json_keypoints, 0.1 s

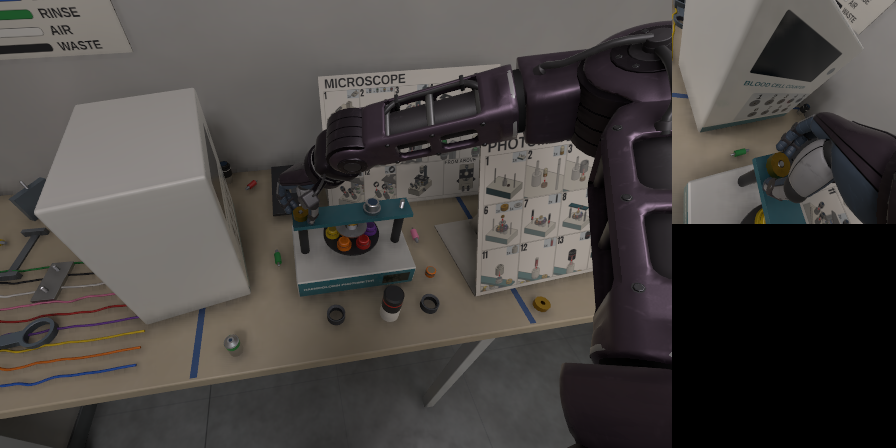R 520 -37 164, -1 0 -100, 78 63 -1, 34, tips 13 16 104, 20 62 105, 5 62 105, -8 34 56, -18 32 50. Base. Head -12 48. Camera 128 -18 564, 65 -14 -74, -21 -98 0
{"arm": {"points": [520.9, -36.8, 284.2, 499.4, -54.0, 164.4, 541.3, -20.4, 164.0], "thumb": [12.7, 16.0, 104.3], "index": [19.6, 62.3, 105.1], "middle": [5.2, 62.1, 104.9], "ring": [-8.0, 33.9, 55.6], "little": [-17.6, 32.4, 50.4]}, "base": [0.0, 0.0, 0.000], "head": [-0.208, 0.837]}

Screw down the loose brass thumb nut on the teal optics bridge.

{"arm": {"points": [521.4, -35.8, 284.4, 504.3, -58.4, 164.8, 537.2, -15.8, 164.1], "thumb": [12.6, 16.5, 104.3], "index": [19.8, 61.3, 104.9], "middle": [5.1, 62.3, 104.9], "little": [-17.4, 32.3, 50.5]}, "base": [0.0, 0.0, 0.001]}
